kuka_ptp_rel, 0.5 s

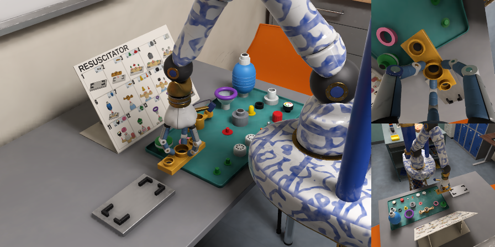R joints -28 30 -5 124 6 26 -101, 403 150 99, 0 0 -100, -49 87 0, 38, tips 0 -25 145, 24 13 146, -25 15 146. Torso joints 522. Base. Camera -248 896 833, 54 -64 -55, -78 -63 -3

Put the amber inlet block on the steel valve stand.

PTP_REL {A1 -11.61, A2 6.96, A3 0.60, A4 -15.27, A5 -1.00, A6 8.08, A7 13.71}
GRIP(23.6)
